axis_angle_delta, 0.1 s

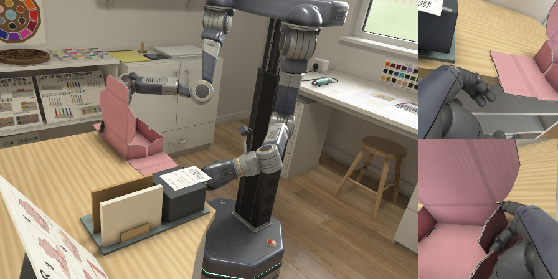R 542 -116 844, -4 82 -57, 100 6 2, 96, tips 14 -25 117, 23 132 108, 3 64 125, -9 33 67, -19 34 62. L 453 209 814, 10 -83 -55, -99 -12 0, 41, tips 15 -20 124, 24 -75 125, 6 -77 125, -10 -40 66, -21 -39 59. Base. Camera 1049 943 1389, -59 -68 -43, -78 61 10

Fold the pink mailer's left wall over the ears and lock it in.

right position: -0.1 0.2 -0.9; rotation: -0.56 0.81 0.17 1.3; gripper: 9.3; thumb: 0.2 0.7 0.3; index: 0.1 -0.7 0.5; middle: -0.2 0.4 0.2; ring: -0.1 0.0 0.0; little: 0.1 0.1 0.0
left position: 0.4 -2.3 -1.9; rotation: -0.93 0.07 0.35 1.3; gripper: 2.9; thumb: 0.0 -1.1 -0.2; index: -0.1 0.7 -0.1; middle: 0.0 0.7 -0.2; ring: 0.0 0.0 -0.1; little: 0.0 0.0 -0.1
base: 0.0 0.0 0.0
